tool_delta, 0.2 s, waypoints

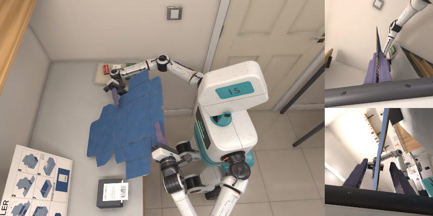R -206 1016 625, 26 -17 -95, 61 79 3, 60. L -6 864 433, -22 13 97, 61 79 3, 2. Base. Camera 2005, 1 86 52, 100 -1 0

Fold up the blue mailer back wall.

R509500531500500500500 L500500500500500500498 B500500500
